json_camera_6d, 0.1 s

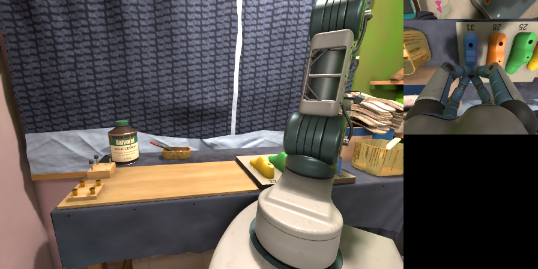R 477 -8 706, -2 96 27, -81 -18 56, 7, tips 0 -13 156, 13 0 157, 0 13 157, -13 0 157. Base. Camera 324, 1 -97 -25
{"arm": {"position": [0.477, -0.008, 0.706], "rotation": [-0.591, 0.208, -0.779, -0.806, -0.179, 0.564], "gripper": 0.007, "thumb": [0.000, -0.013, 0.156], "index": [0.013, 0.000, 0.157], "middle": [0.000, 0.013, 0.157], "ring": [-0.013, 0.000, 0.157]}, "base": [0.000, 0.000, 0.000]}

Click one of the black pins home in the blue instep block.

{"arm": {"position": [0.477, -0.002, 0.708], "rotation": [-0.591, 0.209, -0.779, -0.807, -0.179, 0.563], "gripper": 0.000, "thumb": [-0.001, 0.008, 0.143], "index": [-0.018, 0.002, 0.135], "middle": [-0.002, -0.020, 0.133], "ring": [0.013, 0.002, 0.139]}, "base": [0.000, 0.000, 0.000]}
